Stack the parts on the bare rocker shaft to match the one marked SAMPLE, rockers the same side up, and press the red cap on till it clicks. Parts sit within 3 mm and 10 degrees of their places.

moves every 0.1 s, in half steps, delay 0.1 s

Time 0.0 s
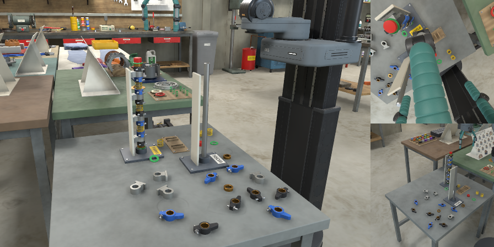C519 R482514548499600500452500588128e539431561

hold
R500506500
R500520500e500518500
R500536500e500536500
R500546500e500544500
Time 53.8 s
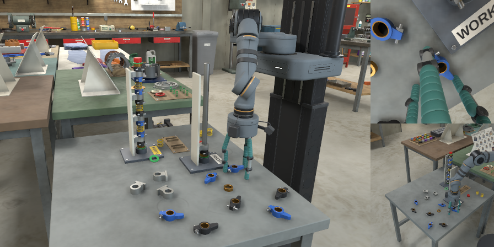C519 R547626492500600500459500591078e552507530

R496434502500494500500e501448523
R490402507497478499500
R481382512497460497500
R475374517498448496500
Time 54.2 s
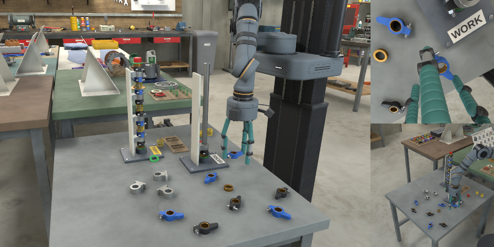C519 R545609493500600498448502586078e552497535

R474372520500442496500
R476372521500440496500
R479370522501440497504
R482370523504440498500e496428545
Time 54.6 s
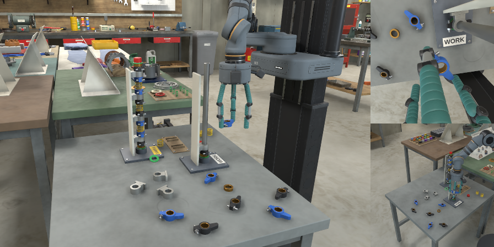C519 R540581498504600496417505555077e549475546

R482372525504440500500
R479372527504440500500
R477372527503438501500
R481378526503436503500
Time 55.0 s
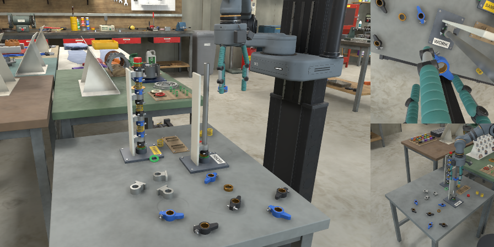C519 R535552504504600498401504512077e548459556

R484388524503438503500
R473414518502444504500
R456444515502450504500
R442478512502458504500
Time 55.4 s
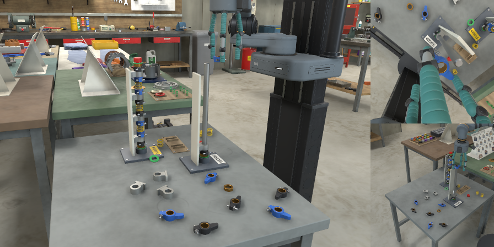C519 R530530509501600499405501467077e549451564

R440502508501468502500
R465508504501484502500
R489502500499496503500
hold
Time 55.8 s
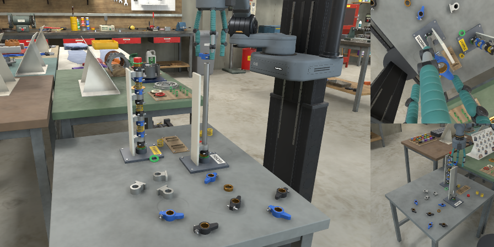C519 R520530510501600500413501450077e545451563

hold
R498500501
hold
hold
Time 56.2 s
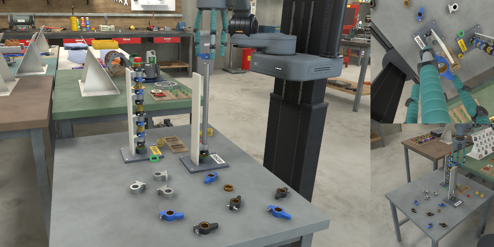C519 R520530510500600500413500450077e545451564

hold
R505506511
R507512521
R507510521
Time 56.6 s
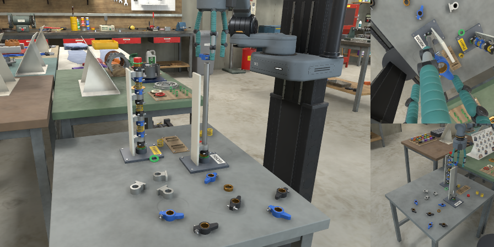C519 R521531512500600500413500450077e546451564

R505510515
R503512507
R500514500
R500522500
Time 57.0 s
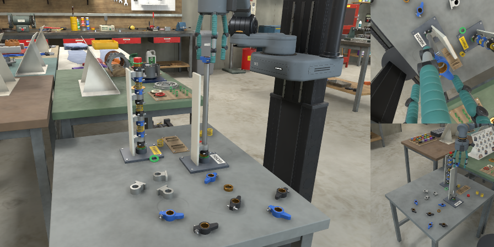C519 R521533515500600500413500450077e546450567

R500530500499498503500
R500540500495498509500
R498550501490500517500
R500562500485500526500
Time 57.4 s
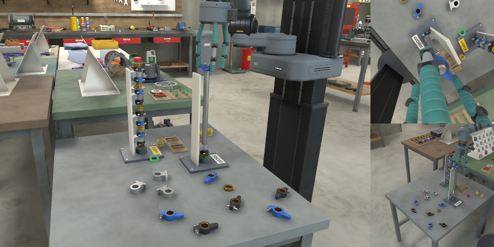C519 R521542514495600498414494450077e547451568

R498574501482500529500
R501590502482500525500
R501604502488500518500
R503616501495498509500e505556467
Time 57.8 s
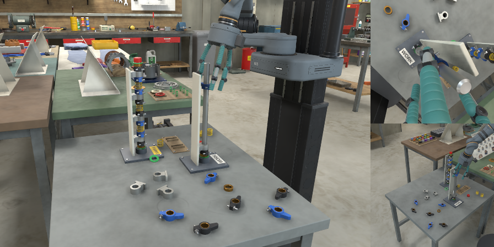C519 R521560514474596485417470452076e553453571

R503624501
R503626503
R503624503
R503614503
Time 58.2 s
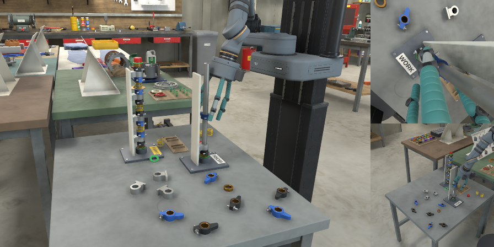C519 R521587514472595485418468452076e553468561

R503598503497500499500
R503572503
R503548503
R503524503
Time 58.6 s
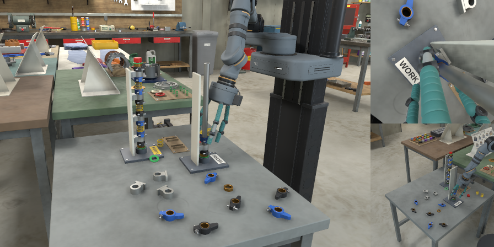C519 R521606514472594483418467453075e553486557

hold
hold
R503502503502498499520
hold
